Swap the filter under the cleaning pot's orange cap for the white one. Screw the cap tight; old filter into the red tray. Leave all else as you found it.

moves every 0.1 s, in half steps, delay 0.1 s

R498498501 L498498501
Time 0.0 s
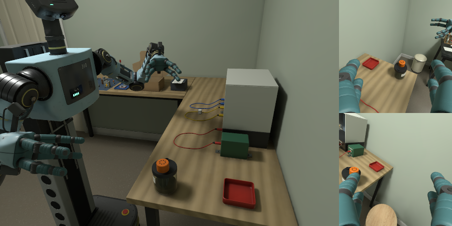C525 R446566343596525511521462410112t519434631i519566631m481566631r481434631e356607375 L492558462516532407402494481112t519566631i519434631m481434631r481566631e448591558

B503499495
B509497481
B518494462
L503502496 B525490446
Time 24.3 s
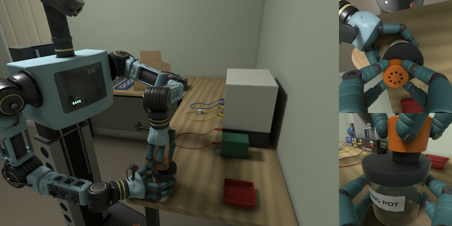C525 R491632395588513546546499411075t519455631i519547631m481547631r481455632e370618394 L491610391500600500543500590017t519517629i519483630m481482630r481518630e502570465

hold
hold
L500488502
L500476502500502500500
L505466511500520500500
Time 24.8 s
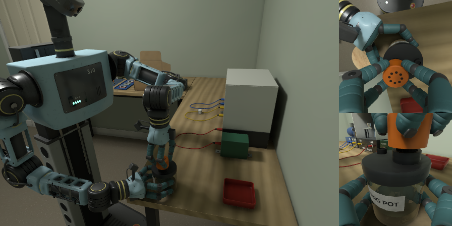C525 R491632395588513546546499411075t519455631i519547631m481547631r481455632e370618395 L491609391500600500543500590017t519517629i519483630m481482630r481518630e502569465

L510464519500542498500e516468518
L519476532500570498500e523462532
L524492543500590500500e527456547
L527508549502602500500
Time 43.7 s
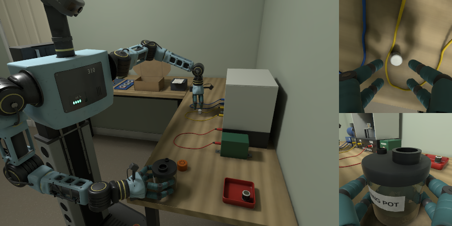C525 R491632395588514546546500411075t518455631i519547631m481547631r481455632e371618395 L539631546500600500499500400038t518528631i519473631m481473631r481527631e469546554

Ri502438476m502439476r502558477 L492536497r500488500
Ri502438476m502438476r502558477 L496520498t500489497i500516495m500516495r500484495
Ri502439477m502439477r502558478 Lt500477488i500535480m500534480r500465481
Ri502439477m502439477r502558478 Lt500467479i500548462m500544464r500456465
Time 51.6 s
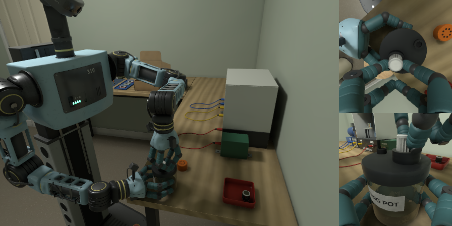C525 R491632395588513546547500412075t519455631i519547631m481547631r481455631e371618395 L494613388500600497578502563016t518516630i519484630m481495626r481505627e503566464

Ri501438476m501438476r502558477
Ri502438476m502439476r502558477
Ri502439476m502439476r502558477 L498510500t500488496i500521490m500513493r500487493
Ri502439476m502439476r502558477 L498504500t499500500i500501500m500499500r500499500
Ri502439476m502439476r502558477 L498502500t500502500i500498500m500498500r500502500
Ri502439477m502439477r502558477 Lt500504500i500496500m500496500r500504500
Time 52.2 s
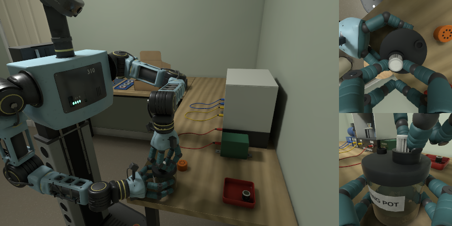C525 R491632395588513546547500412075t519455631i519547631m481547631r481455632e371618395 L494613388500600497577502563018t518517630i519483630m481494627r481506627e503566464

Ri502439477m502439477r502557477 L498496500t501511500i500490500m500486502r500515502
Ri502439477m502439477r502557477 L498486500t501516500i500485500m500481503r500520503
Rt500542491i502439478m502439478r502557478 L501472508500496500500t501510500i500489500m500481503r500519503
Ri502439478m502440478r502557478 L508462523500490500500t500504500i500494500m500487502r500513502
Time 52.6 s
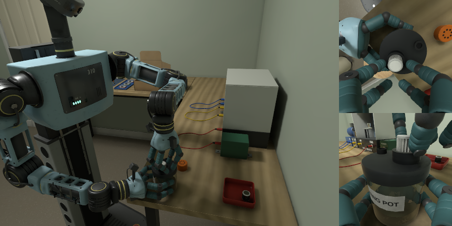C525 R491632395588513546546500411075t519455631i519547631m481547631r481455631e371618395 L494612387500600497577502564042t519530630i519472631m481480629r481520629e503566464

Ri502440478m502440478r502557478 L519464548502480500500m500492501r500508501
Rt500543490i502439476m502439476r502558477 L533480576502470500500t500499501
Ri502438476m502439476r502558477 L542504597504462500500
Ri502439477m502439477r502558477 L548524605504458500500
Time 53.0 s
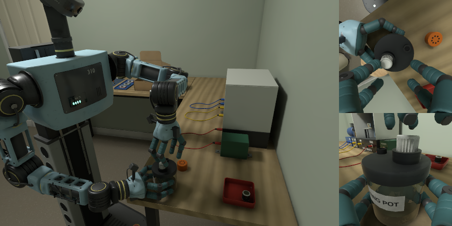C525 R491632395588513546546500411075t519455631i519547631m481547631r481455631e371618395 L498607396500600497569502573046t519531631i519469631m481470631r481530631e507565474

Ri502439477m502439477r502557477 L546542605504458500500
Rt500542491i502439478m502440478r502557478 L540560597504460500500
Ri502440478m502440478r502557478 L532570580504468500500
Ri502440478m502440478r502557478 L524574559504476500500
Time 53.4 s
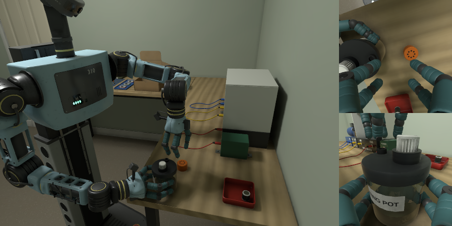C525 R491632395588514546546499411075t519455631i519547631m481547631r481455631e370618395 L506614413500600499549501587046t519531631i519469631m481470631r481530631e508569491

Ri502439478m502439478r502557478 L514566536502486500500
Ri502439478m502439478r502557478 L506550519502492500500
Ri502439478m502439478r502557478 L501530508
Rt500543490i502438476m502439476r502558477 L500514502
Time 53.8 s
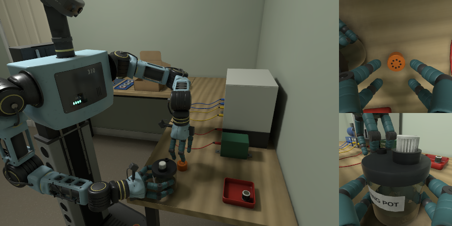C525 R491632395588514546546499411075t519455631i519547631m481547631r481455631e371618395 L508625420500600500541500591046t519531631i519469631m481470631r481530631e507572496

Ri502438476m502438476r502558476
Ri502438476m502438476r502558476
Ri502439477m502439477r502558477
Ri502439477m502439477r502557478
Rt500542491i502439478m502439478r502557478
Ri502440478m502440478r502557478
Ri502440478m502440478r502557478 L496498500
Rt500543490i502439476m502439476r502558477
Ri502439477m502439477r502558477
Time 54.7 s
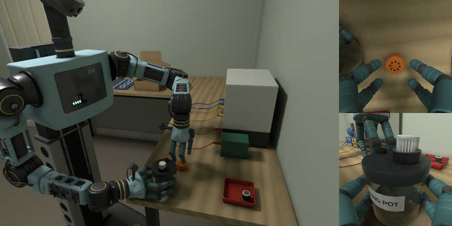C525 R491632395588514546546499411075t519455631i519547631m481547631r481455631e371618395 L509626420500600501541499591046t519531631i519469631m481470631r481530631e507573496

Ri502439477m502439477r502558477
Rt500542491i502439478m502439478r502557478
Ri502440478m502440478r502557478
Ri502440478m502440478r502557478 L498500500
Rt500543490i502439477m502439477r502558477 L500510500
Ri502439477m502439477r502558477 L500522498
Ri502439477m502439477r502557477 L500538498498500500500
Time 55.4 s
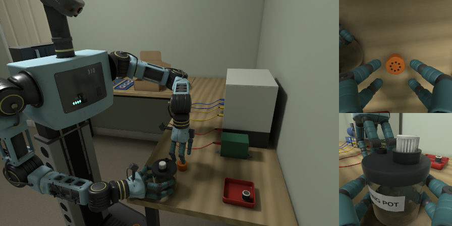C525 R491632395588514546546499411075t519455631i519547631m481547631r481455631e371618395 L509628420500600501541499591046t519531631i519469631m481470631r481530631e507573496

Rt500542491i502439478m502439478r502557478 L500546498t500494500i500505501m500505501r500495501
Ri502440478m502440478r502557478 L500544500t500488500i500511501m500511501r500489501
Ri502440478m502440478r502557478 L498534500i500512500m500511500r500489500
Rt500543490i502439477m502439477r502558477 L498520500t500490497i500516496m500515496r500484496
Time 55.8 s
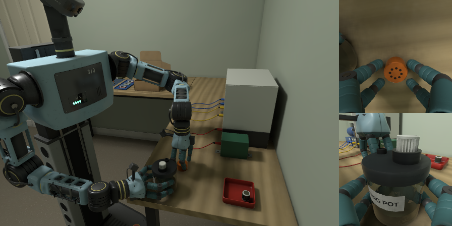C525 R491632395588514546546499411075t519455631i519547631m481547631r481455631e371618395 L509634419500600500541500591033t519524631i519474632m481476631r481525632e506575496

Ri502439477m502439477r502558477 Lt500497500i500504500m500504500r500496500
Ri502439477m502439477r502557477 Lt500492497i500511496m500511496r500489496
Rt500542491i502439478m502439478r502557478 Lt500485495i500521491m500522491r500478491
Ri502440478m502440478r502557478 Lt500479491i500531484m500531484r500469484
